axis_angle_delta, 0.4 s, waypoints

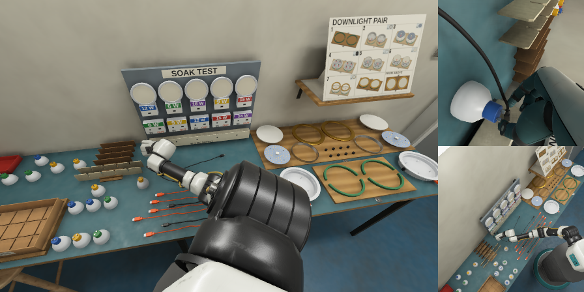R 551 -556 54, 35 -76 -55, 86 50 -14, 11, tips 15 28 124, 15 65 125, 7 44 74, -10 40 66, -21 39 60. Base. Head -69 46. Camera 21 -81 722, 24 -65 -72, -94 -35 0

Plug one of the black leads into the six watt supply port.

position: -0.2 0.2 0.0; rotation: 0.87 0.28 -0.41 0.1; gripper: 0.6; thumb: 0.0 0.5 0.0; index: 0.0 -0.5 0.0; middle: 0.0 0.0 -0.1; ring: 0.0 0.0 0.0; little: 0.1 0.0 0.0
base: 0.0 0.0 0.0
head: 0.1 0.0
